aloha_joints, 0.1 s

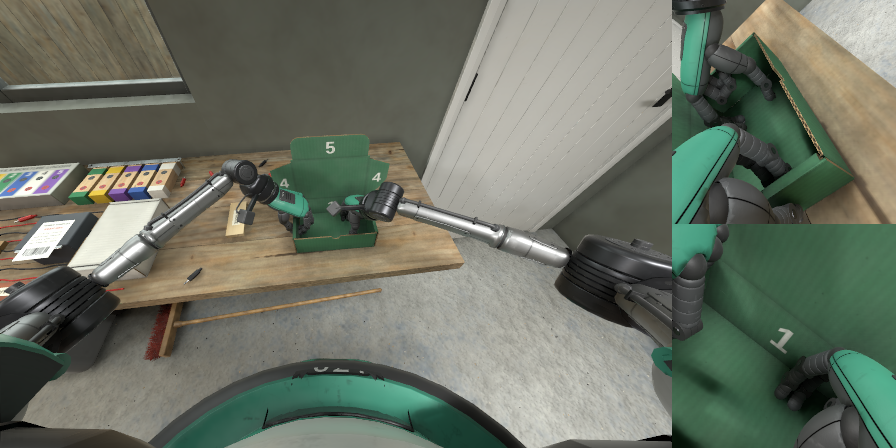R joints 54 35 -77 99 33 -56 58, 490 -29 17, -5 12 -99, 97 25 -1, 45, tips 17 18 124, 23 79 125, 6 76 123, -10 41 65, -21 40 59. L joints 38 37 -45 92 73 -72 -50, 462 118 33, 2 8 -100, -13 99 7, 5, tips 16 -38 124, 23 -58 123, 7 -57 122, -10 -43 53, -22 -42 51. Torso joints 334. Base. Head 1 50. Camera 90 2 534, 62 1 -79, 2 -100 0
[0.670, 0.650, -0.778, 1.611, 1.277, -1.264, -0.871, 0.05, 0.016, -0.038, 0.124, 0.023, -0.058, 0.123, 0.007, -0.057, 0.122, -0.010, -0.043, 0.053, -0.022, -0.042, 0.051, 0.951, 0.619, -1.347, 1.721, 0.580, -0.980, 1.011, 0.47, 0.017, 0.018, 0.124, 0.023, 0.079, 0.125, 0.006, 0.076, 0.123, -0.010, 0.041, 0.065, -0.021, 0.040, 0.059, 0.334, 0.000, 0.000, 0.000, 0.016, 0.866]

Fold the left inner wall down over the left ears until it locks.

[0.669, 0.628, -0.783, 1.556, 1.290, -1.261, -0.892, 0.07, 0.016, -0.037, 0.123, 0.024, -0.060, 0.123, 0.008, -0.059, 0.122, -0.010, -0.043, 0.054, -0.021, -0.042, 0.051, 0.932, 0.621, -1.355, 1.694, 0.574, -0.952, 1.011, 0.51, 0.015, 0.015, 0.125, 0.023, 0.079, 0.125, 0.006, 0.079, 0.125, -0.010, 0.041, 0.065, -0.021, 0.040, 0.058, 0.332, 0.000, 0.000, 0.000, 0.017, 0.864]
